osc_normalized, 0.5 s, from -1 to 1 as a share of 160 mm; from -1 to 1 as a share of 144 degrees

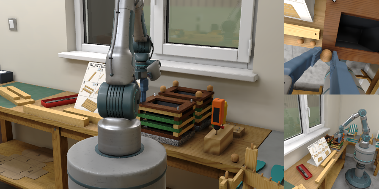R 448 16 187, -1 -1 -100, -45 -89 1, 29. Base. Camera -1107 -351 647, 94 22 -27, 23 -97 0

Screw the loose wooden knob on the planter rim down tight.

[-0.042, 0.085, -0.001, -0.001, -0.001, -0.423, 0.57, 0.000, 0.000, 0.000]
